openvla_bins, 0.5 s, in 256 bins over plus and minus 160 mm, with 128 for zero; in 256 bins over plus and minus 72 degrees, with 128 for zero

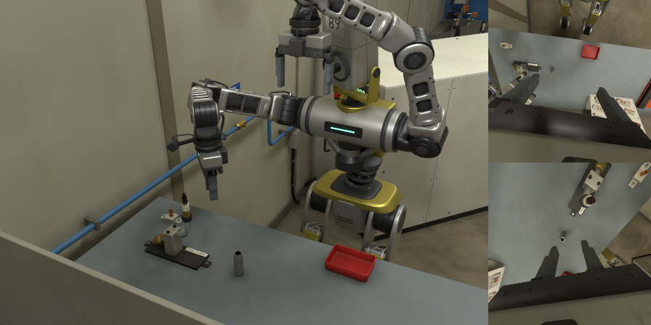R -83 72 1089, 4 89 45, -25 -43 87, 44. L 140 -183 998, 4 89 46, 82 24 -52, 110. Base. Camera 821, -4 -89 -46

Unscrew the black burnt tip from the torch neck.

78 100 140 131 182 156 102 128 128 128 128 128 128 255 128 128 128
